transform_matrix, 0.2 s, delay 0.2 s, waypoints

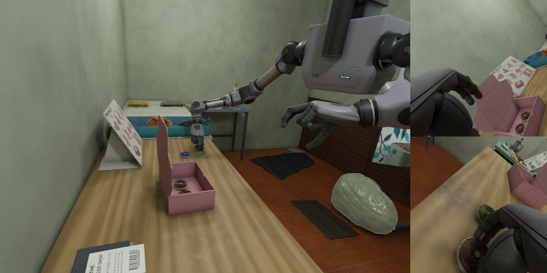R 359 -542 796, 0 0 -100, 34 94 0, 62, tips 15 8 124, 24 85 125, 5 85 126, -11 40 66, -27 38 59. L 443 173 1099, 32 -48 -82, -48 67 -57, 72, tips 15 -3 124, 24 -90 125, 5 -90 125, -11 -40 66, -27 -38 59. Base. Camera 935 536 1256, -47 -83 -31, -88 48 6
right matrix: -0.942 0.336 0.001 0.359 0.336 0.942 -0.003 -0.542 -0.002 -0.003 -1.000 0.796; gripper: 0.062; thumb: 0.015 0.008 0.124; index: 0.024 0.085 0.125; middle: 0.005 0.085 0.126; ring: -0.011 0.040 0.066; little: -0.027 0.038 0.059
left matrix: -0.819 -0.476 0.321 0.443 -0.574 0.666 -0.477 0.173 0.013 -0.575 -0.818 1.099; gripper: 0.072; thumb: 0.015 -0.003 0.124; index: 0.024 -0.090 0.125; middle: 0.005 -0.090 0.125; ring: -0.011 -0.040 0.066; little: -0.027 -0.038 0.059
base: 0.000 0.000 0.000

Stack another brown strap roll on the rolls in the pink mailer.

right matrix: -0.942 0.337 0.001 0.359 0.337 0.942 -0.004 -0.542 -0.002 -0.003 -1.000 0.797; gripper: 0.054; thumb: 0.015 0.012 0.124; index: 0.024 0.080 0.125; middle: 0.005 0.080 0.126; ring: -0.012 0.040 0.066
left matrix: -0.819 -0.476 0.321 0.443 -0.574 0.666 -0.477 0.172 0.014 -0.575 -0.818 1.099; index: 0.025 -0.091 0.125; ring: -0.011 -0.040 0.067
